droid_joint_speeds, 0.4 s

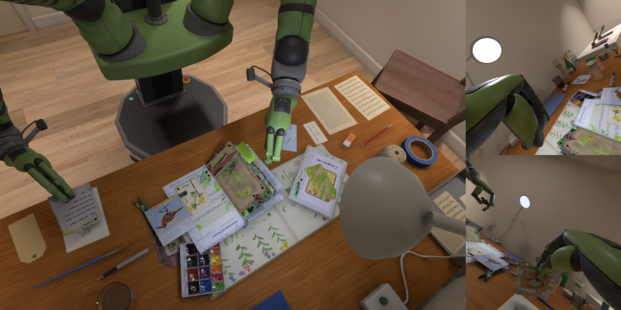R joints 10 39 -50 124 -62 -100 17, 561 -459 103, 76 27 -59, 56 19 81, 0, tips 15 35 146, 22 48 143, 6 49 143. L joints -16 36 0 103 -34 -17 4, 736 -17 192, 41 -26 -87, -67 56 -49, 0, tips 22 -48 92, 15 -41 143, 7 -34 81. Torso joints 363. Camera 918 -281 734, -37 32 -87, 50 86 10

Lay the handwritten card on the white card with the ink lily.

[0.08, -0.02, 0.08, -0.01, -0.04, 0.04, -0.03, 1.00, 0.001, 0.006, 0.000, 0.000, 0.000, 0.000, 0.000, 0.000, 0.000, 0.00, -0.01, 0.00, 0.00, 0.00, 0.00, 0.00, 1.00, 0.000, 0.000, 0.000, 0.000, 0.000, 0.000, 0.000, 0.000, 0.000, 0.000]
